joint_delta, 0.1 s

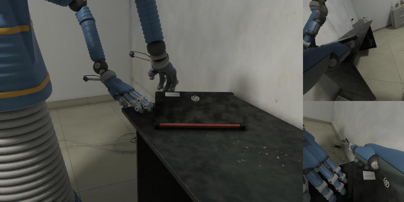R joints 105 -7 10 84 -62 18 31, 700 -23 768, -7 5 -100, 74 67 -1, 0, tips 106 152 127, 41 111 158, 9 115 167, -22 107 158. L joints 75 30 43 93 -69 20 -27, 533 46 650, 5 -29 -96, -51 82 -27, 43, tips 93 -165 118, 46 -224 160, 8 -245 162, -31 -232 155. Torso joints 350. Camera 132 -1321 1279, 35 86 -36, 93 -38 0

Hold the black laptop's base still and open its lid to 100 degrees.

R505484483506543515482500t500500500i500500500m500500500r500492494 L513481490487540452513499t500499500i500496494m500500500r497518517
